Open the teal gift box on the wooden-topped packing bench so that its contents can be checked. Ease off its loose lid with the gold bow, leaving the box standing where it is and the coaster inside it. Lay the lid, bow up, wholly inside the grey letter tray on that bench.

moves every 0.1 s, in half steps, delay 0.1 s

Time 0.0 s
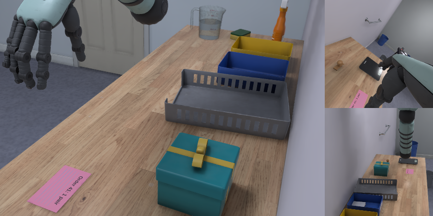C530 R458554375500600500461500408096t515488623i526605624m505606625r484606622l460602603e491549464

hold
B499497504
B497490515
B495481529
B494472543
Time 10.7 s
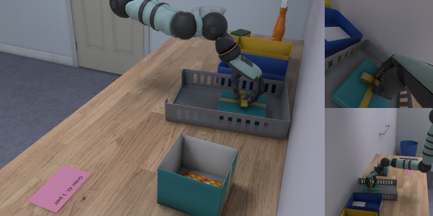C530 R564614468500600500598500479027t515525625i522566626m505567626r488566622l469561609e471558516

R502412500t500490500i501511500m500510500r499511500l497514500
R502410498t500490500i501511500m500511500r499511500l497514500
R500442498500500502500
R498482500t500497500
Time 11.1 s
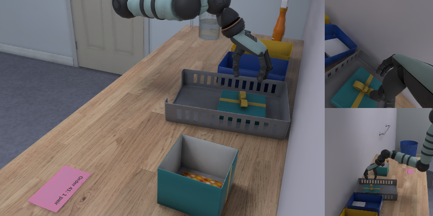C530 R564596467500600499598500479053t515513625i523580626m505580626r486580622l465580610e473558512

hold
hold
hold
hold
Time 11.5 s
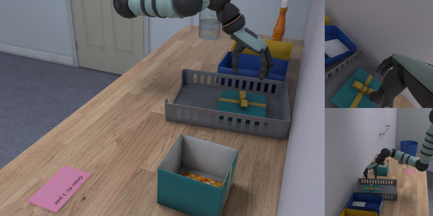C530 R564595468499600499598501479057t515511625i524582626m505583626r486583622l465582609e474557511

hold
hold
hold
hold
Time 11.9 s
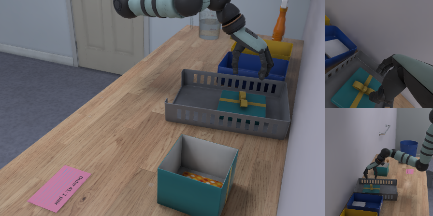C530 R564595468499600499598501479057t515511625i524582626m505583626r486583622l465582609e475557511

hold
hold
hold
hold
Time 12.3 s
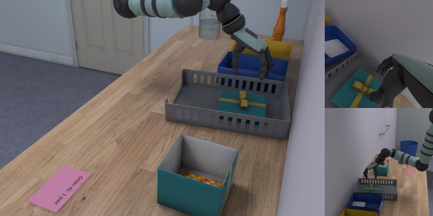C530 R564595468499600499598501479057t515511625i524582626m505583626r486583622l465582609e475557511

done
